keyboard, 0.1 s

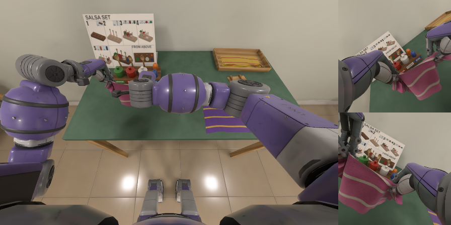R -110 402 366, -13 95 30, 8 -29 95, 0, tips 19 41 125, 28 50 126, 9 51 128, -13 47 122. L -259 359 370, 11 97 21, -20 23 -95, 0, tips 13 -41 125, 21 -52 126, 4 -50 125, -12 -47 121. Base. Head 0 60. Camera 552, 0 87 50, 100 0 0

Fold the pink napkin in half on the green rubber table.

R> d6 r4 L> d5 r1
